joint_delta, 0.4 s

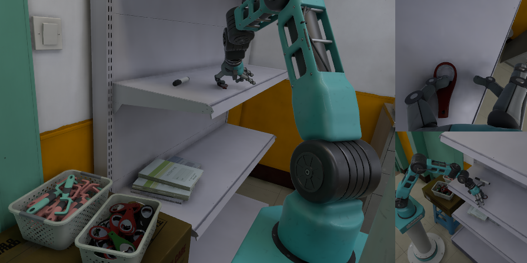R joints 42 29 92 20 19 88, 422 -495 1108, 23 -64 -74, -83 -52 19, 39, tips 0 -28 108, 19 86 109, 0 26 110, -19 86 109. Camera 43 560 1299, 40 -85 -34, -89 -45 10

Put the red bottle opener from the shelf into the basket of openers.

R507511399482694497499t500500500i500500500m500500500r500501500
